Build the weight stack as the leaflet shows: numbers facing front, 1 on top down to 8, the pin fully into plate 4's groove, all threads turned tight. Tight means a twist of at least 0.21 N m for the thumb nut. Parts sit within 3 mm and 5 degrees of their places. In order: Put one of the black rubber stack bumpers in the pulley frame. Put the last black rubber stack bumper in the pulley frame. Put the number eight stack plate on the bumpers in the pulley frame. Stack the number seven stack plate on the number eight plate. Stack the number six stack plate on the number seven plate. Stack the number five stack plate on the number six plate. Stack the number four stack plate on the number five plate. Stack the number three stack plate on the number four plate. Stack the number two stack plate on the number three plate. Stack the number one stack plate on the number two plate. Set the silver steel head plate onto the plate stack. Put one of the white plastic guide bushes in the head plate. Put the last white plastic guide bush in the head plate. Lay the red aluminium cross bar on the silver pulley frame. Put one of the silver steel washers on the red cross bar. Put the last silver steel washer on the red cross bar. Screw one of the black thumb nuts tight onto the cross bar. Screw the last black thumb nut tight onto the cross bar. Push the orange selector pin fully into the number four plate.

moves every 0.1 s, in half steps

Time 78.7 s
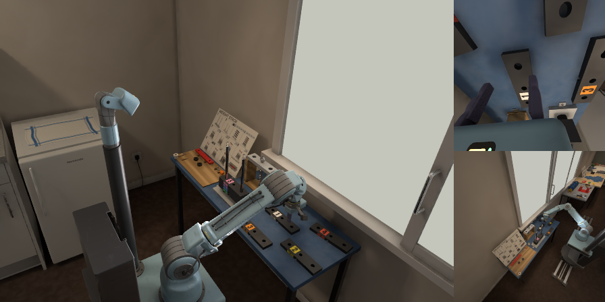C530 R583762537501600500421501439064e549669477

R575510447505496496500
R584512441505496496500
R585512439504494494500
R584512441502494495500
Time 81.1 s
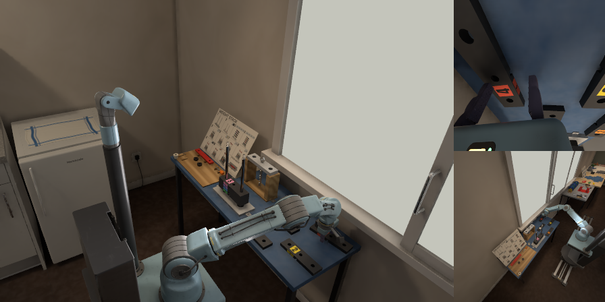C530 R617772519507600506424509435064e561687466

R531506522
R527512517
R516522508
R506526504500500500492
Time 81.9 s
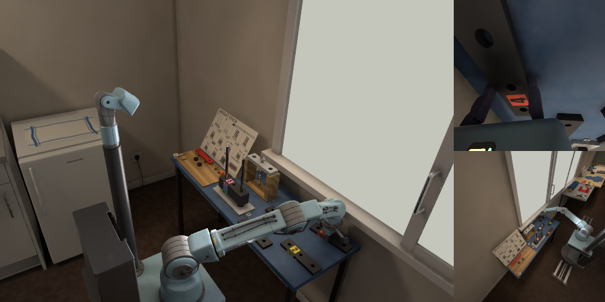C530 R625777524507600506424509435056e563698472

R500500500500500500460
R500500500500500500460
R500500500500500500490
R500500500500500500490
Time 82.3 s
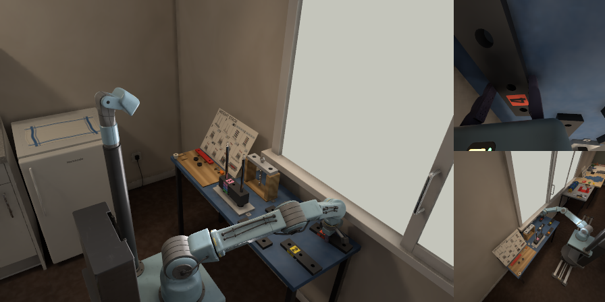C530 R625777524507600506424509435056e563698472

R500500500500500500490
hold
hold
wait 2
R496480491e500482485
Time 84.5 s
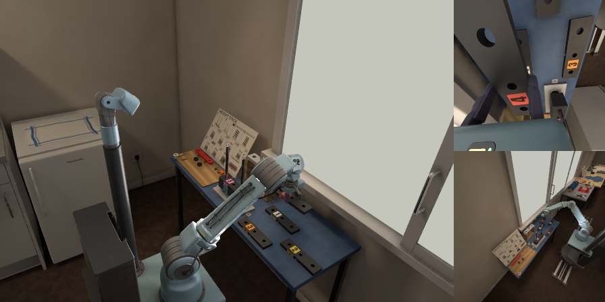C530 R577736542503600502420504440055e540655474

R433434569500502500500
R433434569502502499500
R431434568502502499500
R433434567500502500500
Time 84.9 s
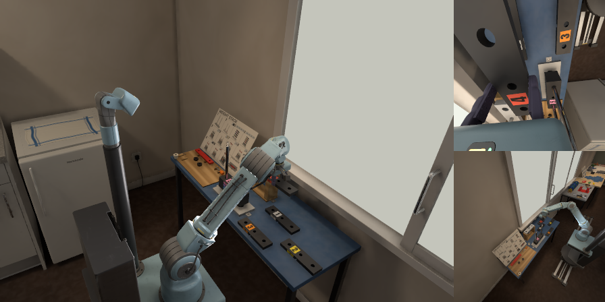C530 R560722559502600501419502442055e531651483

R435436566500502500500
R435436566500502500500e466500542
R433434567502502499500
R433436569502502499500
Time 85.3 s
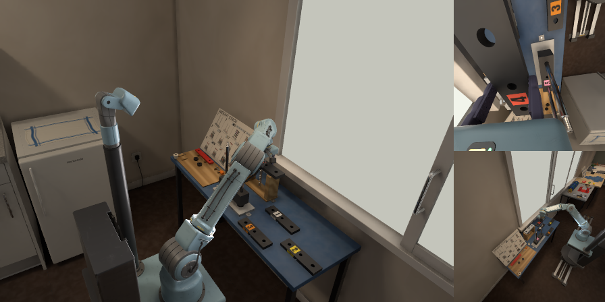C530 R547711571501600500418501443055e523651494

R433436567500502500500
R435436566500502500500
R439440562502502499500
R451450549502502499500
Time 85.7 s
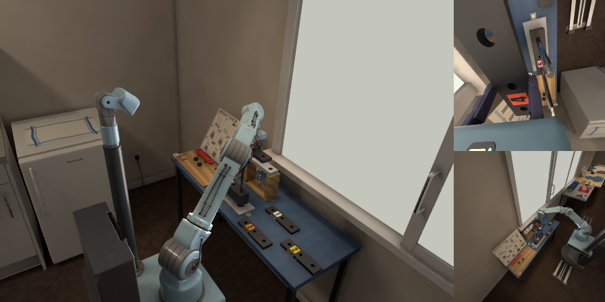C530 R533698585500600500417500445055e513655507

R464464534
R483478516
R495488504
hold
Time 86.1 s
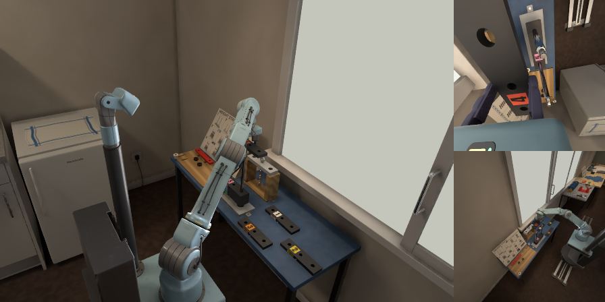C530 R528695590499600499416499445055e508658512

hold
R479492502
R456492503503500497500
R432492504502500495500
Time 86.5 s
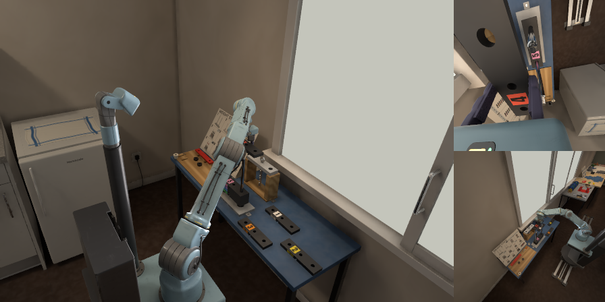C530 R524695591500600500416500445055e507656512

R428494504502500495500
R441504505503500497500
R462518503
R485530500
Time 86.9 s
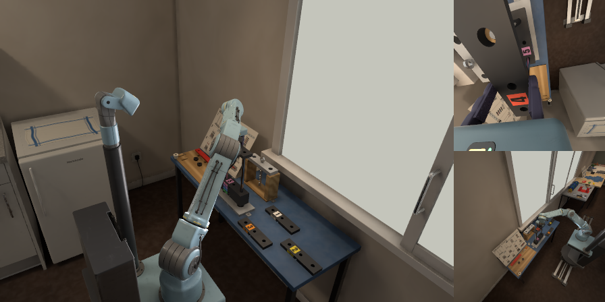C530 R511698591501600501416502446055e503652510

R496540500
R502546499e521508498
R500556500e523510499
R502576499e524514501
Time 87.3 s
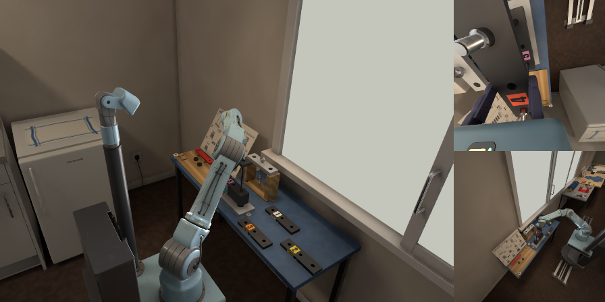C530 R511709592501600500416501445055e507654510

R499584498e519518505
R502592499e519524509
R502594499e519528514
R501590497e518528516
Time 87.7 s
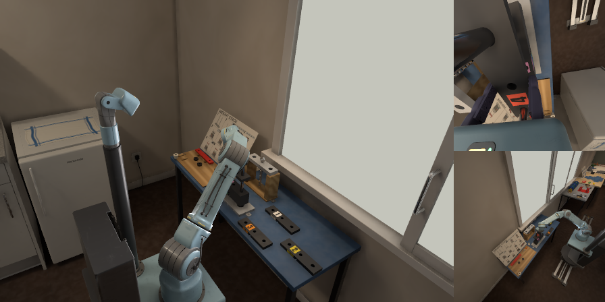C530 R511733592501600501416501445055e511660512

R501588497e516530517
R499570498e513528516
R500550500e507522512
R499532498e502512510
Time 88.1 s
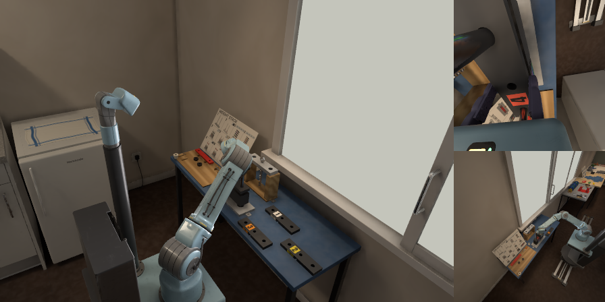C530 R511748592501600501416501446055e515667515

R499522498e500508506
R499512498e502504504
R499502498e501500502
Re496498502
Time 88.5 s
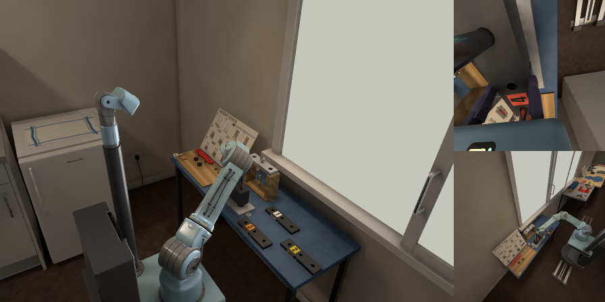C530 R511751591502600501416502446055e516668516

hold
hold
R496506495500500500510
R493506494500500500509
R494504496
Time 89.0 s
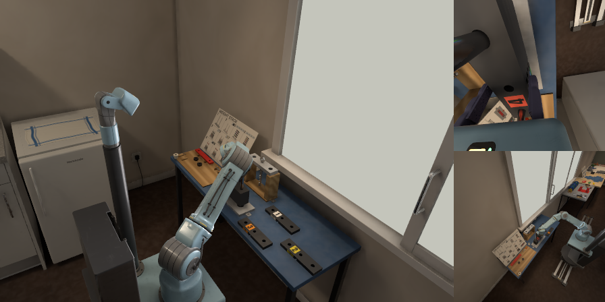C530 R510752591502600501416502446064e516668516

hold
hold
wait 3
R498482494
R493466483
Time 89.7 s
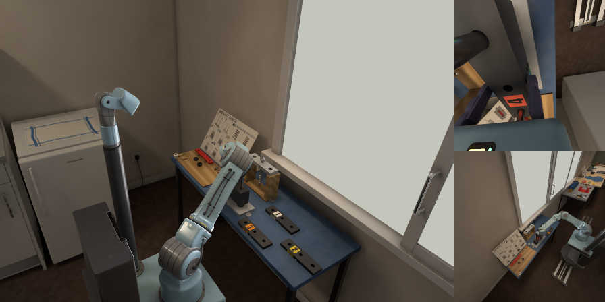C530 R510751590502600501416502446064e515667515

R482470456
R473488429
R476496412
R485498407
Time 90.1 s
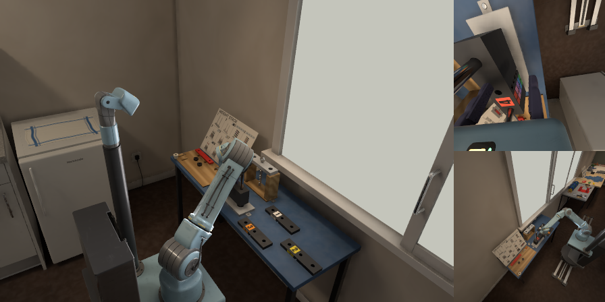C530 R505747577502600501416502445064e515656506

R499500403
R512500404
R522500413
R521500420
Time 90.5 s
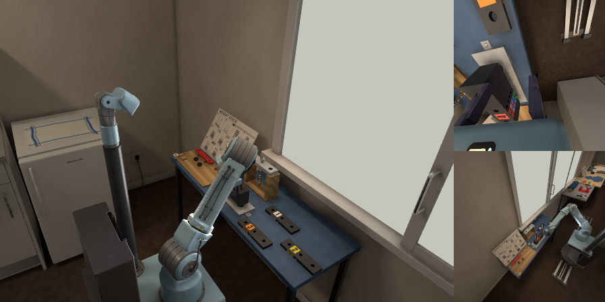C530 R506747559502600501416502445064e517646493

R517500437
R512500456
R506500478
hold
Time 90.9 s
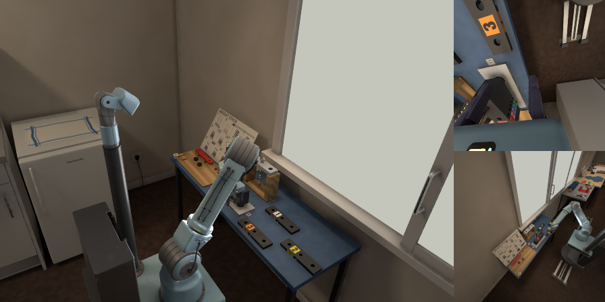C530 R510747547502600501416502445064e517642486

hold
hold
hold
B500503500
B500510500
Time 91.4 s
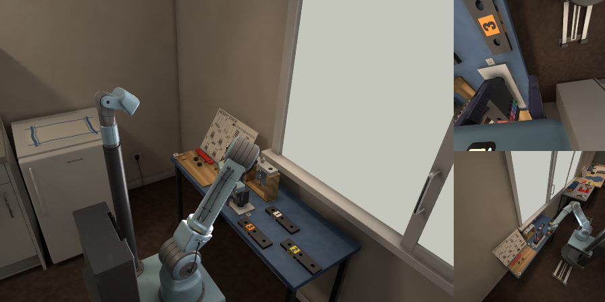C530 R509747547502600501416502445064e517642486

B500521500
B500531500
B500541500
B500549500
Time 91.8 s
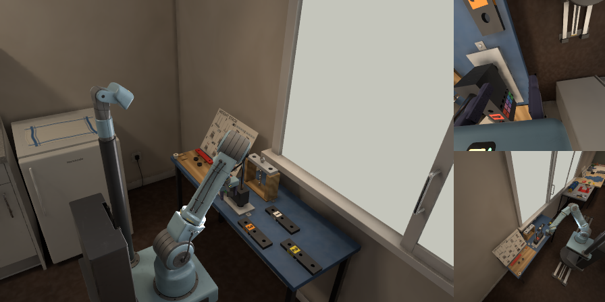C530 R503747557502600501416502445064e510642496

B500555500
B500560500
B500564500
B499565500
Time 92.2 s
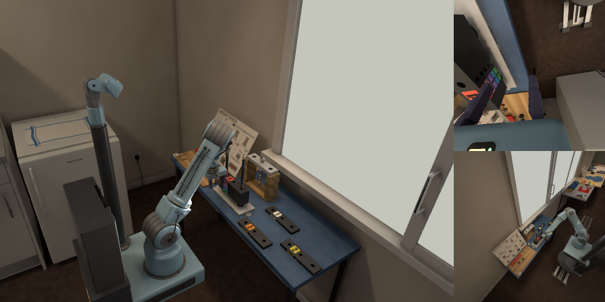C530 R489747579502600501416502445064e496642518

B499563500
B500560500
B500557500
B500551501
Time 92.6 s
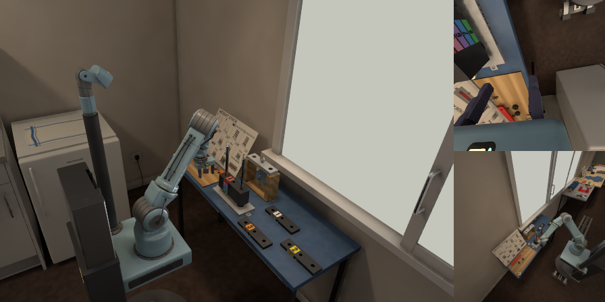C530 R472747604502600501416502445064e481642540

B500543501
R502498499501500502500 B500535500
B500525500
R501500497 B500514500
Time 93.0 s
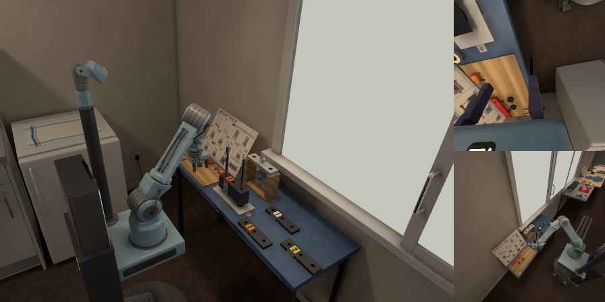C530 R465747615501600501416502445064e473642553

hold
hold
hold
hold
hold
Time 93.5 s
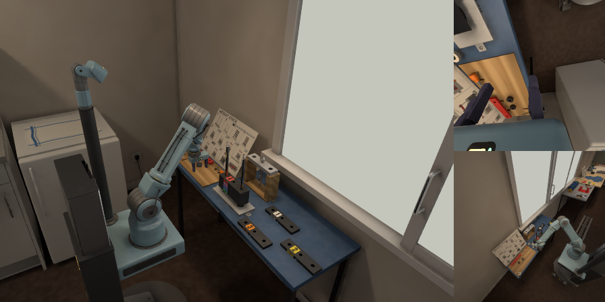C530 R465747615501600501416502445064e473642554

R511504480
R524508458
R538512434
R547516420
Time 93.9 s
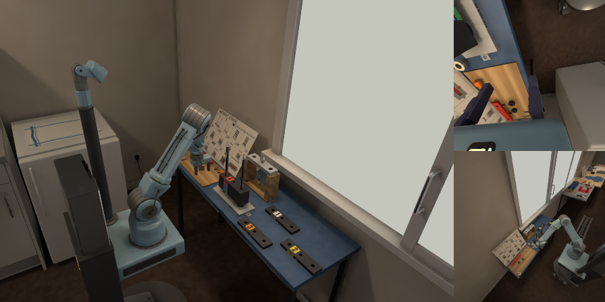C530 R469748607501600501416502445064e474640549

R550518412
R549518410
R552518411
R556520412
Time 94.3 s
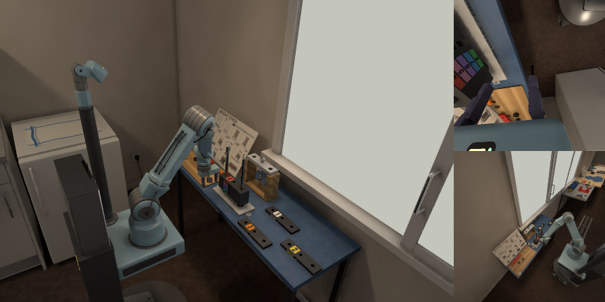C530 R481752588501600501416502445064e477637537

R559520413498500501500
R561518414e530506438
R563518417e530510438
R565518417e527510439
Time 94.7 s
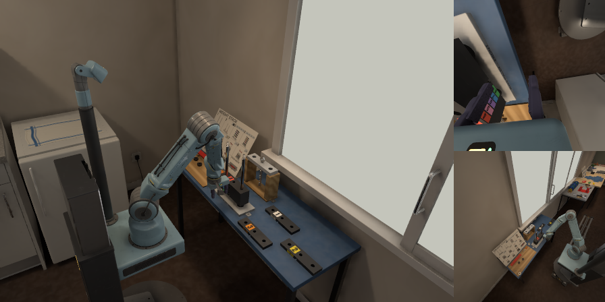C530 R494757569501600501416501445064e483638524

R566520420e527514441
R570520423501500502500e527518441
R574518423e527520441
R575518425e529524440
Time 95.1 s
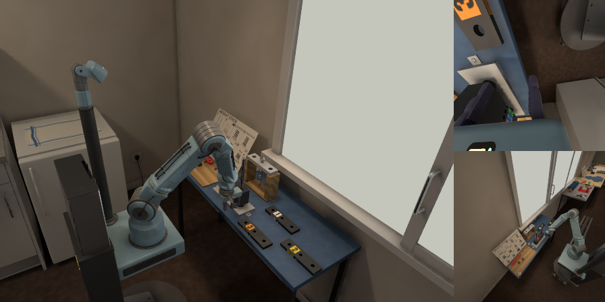C530 R509761552500600501416500445064e489642511

R574518428e527528441
R577520429e527530441
R575518432e524532444
R569516437e521532452
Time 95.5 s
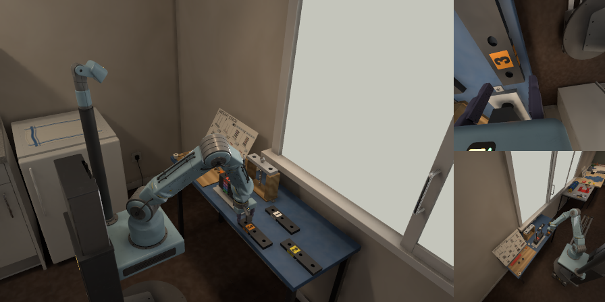C530 R524764539500600501416500445064e495649498

R555514449e516526461
R537510465
R519504483
hold
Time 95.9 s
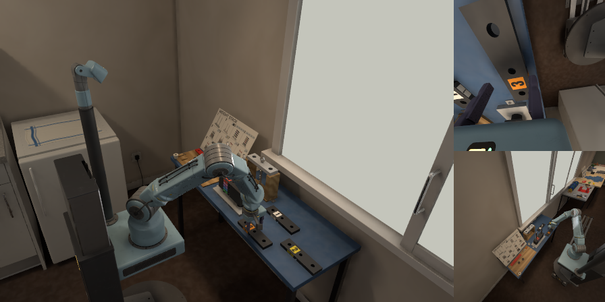C530 R534767529500600501416500445064e498653492

R500500500
R500500500
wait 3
R502500499
hold
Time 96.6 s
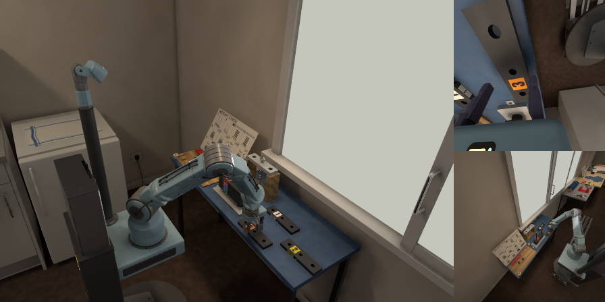C530 R535767528500600501416500445064e498653492

hold
hold
R500514500
R500530500
R500538500
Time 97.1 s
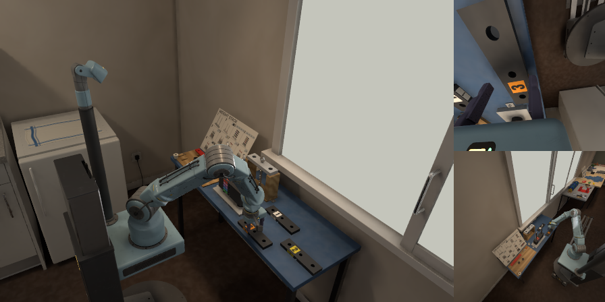C530 R535770528500600501416500445064e499655493

R500536500
R500532500
R501528502500500500492
R503516503
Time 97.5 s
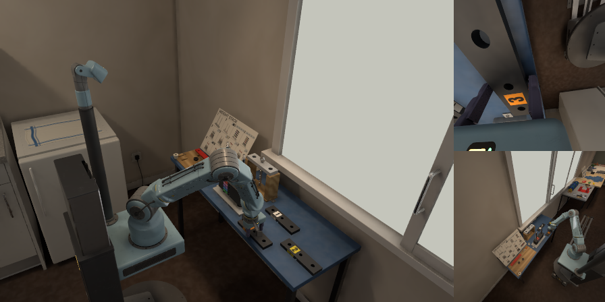C530 R535776528500600501416500445064e503659494

R508506503
hold
hold
R500500500500500500460
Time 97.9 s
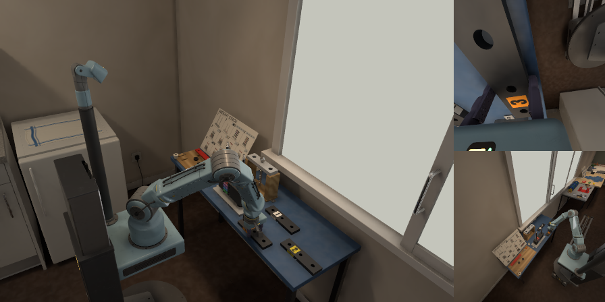C530 R536778529500600501416500445056e504660495

R500500500500500500460
R500500500500500500490
R500500500500500500490
R500500500500500500490
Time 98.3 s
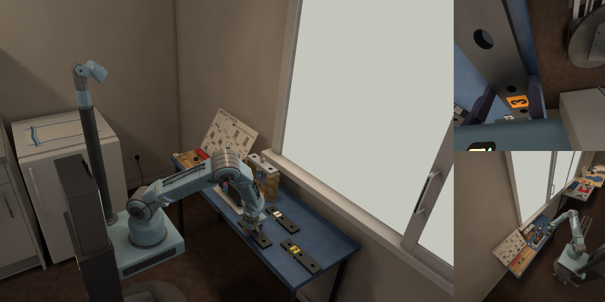C530 R536778529500600501416500445055e504660495

hold
hold
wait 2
R498476501
R495450504
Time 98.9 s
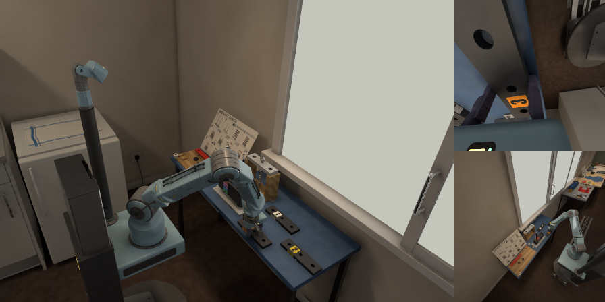C530 R535776529499600500416499445055e504659495

R488418514
R481394521
R473388529
R467394531
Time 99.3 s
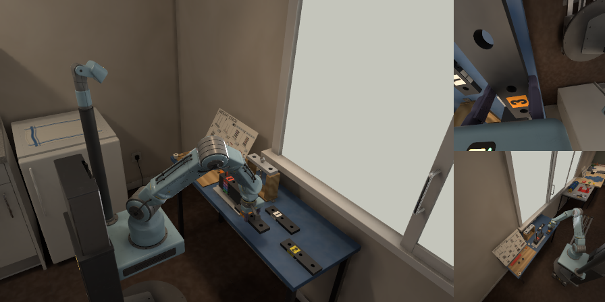C530 R531758533499600500416500445055e492647494

R466396534e434444504
R466394532e431446505
R466396532
R464394534
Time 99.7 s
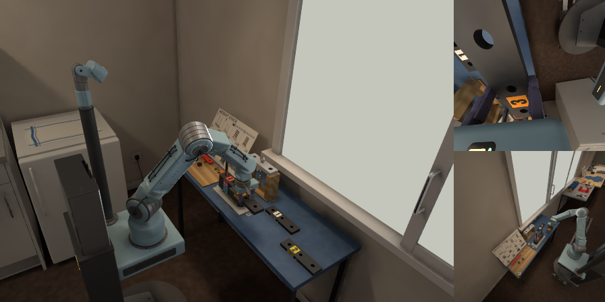C530 R523734541499600500416499445055e478635496

R466394534
R467396531
R469394535
R469396539
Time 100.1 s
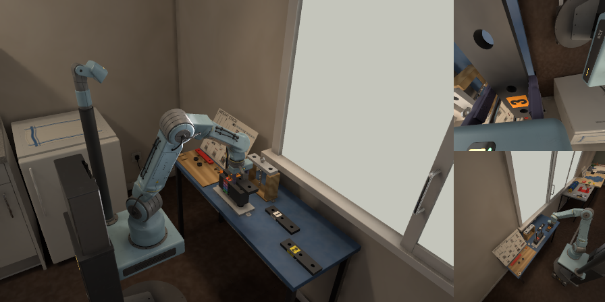C530 R515713548499600500416499445055e462625500

R477398549
R485402558
R502418573
R519434587
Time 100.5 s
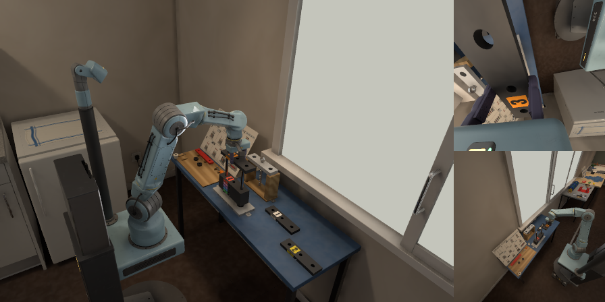C530 R513695561499600500416499445055e455623506

R537458595
R546478596
R551498591
R552506582501500497500
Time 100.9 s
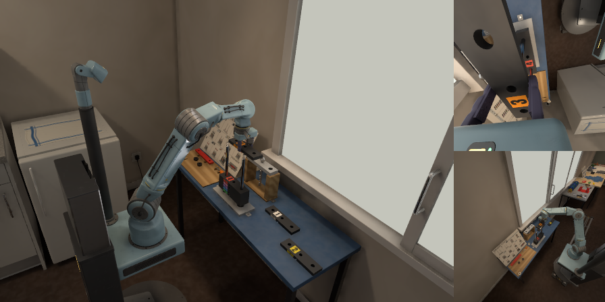C530 R523693581499600500416499445055e473630515

R544508564e563542543
R531504543e542532528
R517498519e517514515
R505494507
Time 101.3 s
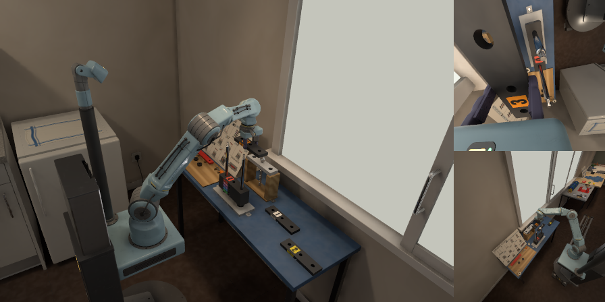C530 R529695589499600499416499445055e483638522

hold
hold
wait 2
R499490498
R499490498503500497500
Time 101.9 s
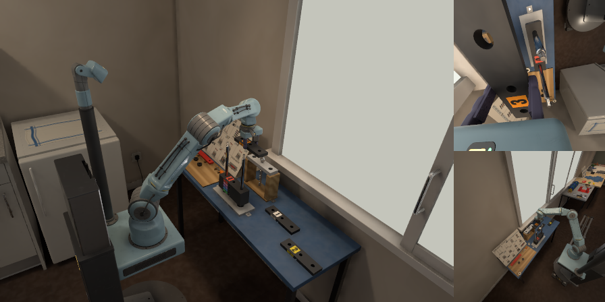C530 R529695589499600500416499445055e483638522

hold
R499492498
hold
hold
R475494502
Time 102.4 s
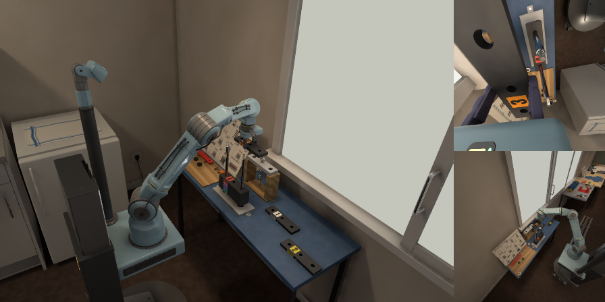C530 R529694589500600500416500445055e482637522

R448494506
R428494509
R426498509
R442512507502500499500
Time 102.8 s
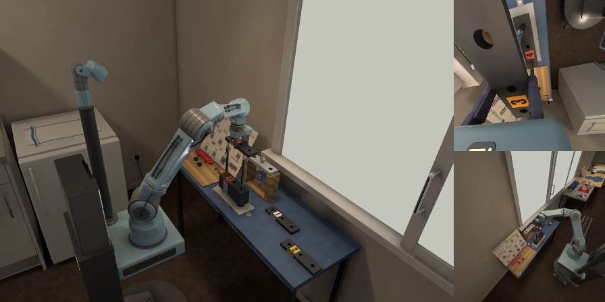C530 R515695591500600500416500445055e475632520

R468524502
R489536500
R496542500
R498558501
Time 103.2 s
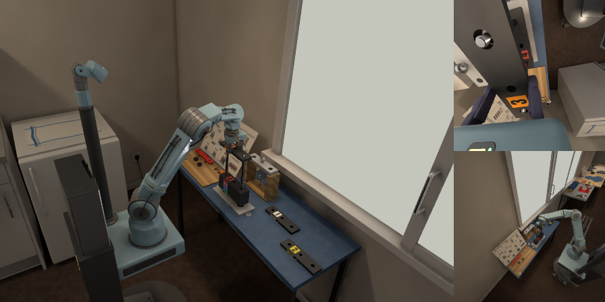C530 R511704591500600501416501445055e475632520

R498576496
R498590496e544530506
R498598496e550536510
R497604497e546538518
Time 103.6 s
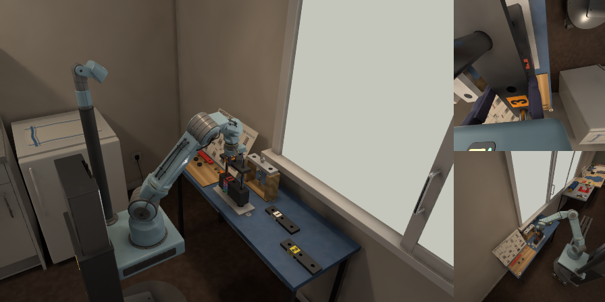C530 R511724591500600501416500445055e484638522

R497600497e542538524
R497582497e535534522
R497564497e527528519
R497546497e517520515
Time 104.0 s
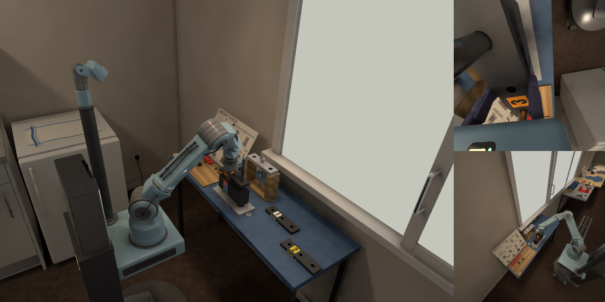C530 R511743591500600501416501445055e492646526

R496532495e511514511
R496516495e505508507
R494504496e502504504
Re499500503
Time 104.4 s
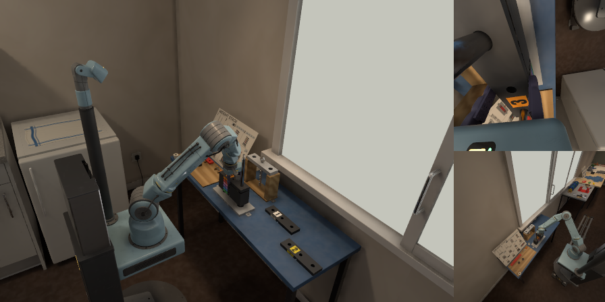C530 R511748591500600502416501445055e494648527

R494498496
hold
hold
R491502493498500501510
R488502492498500501509
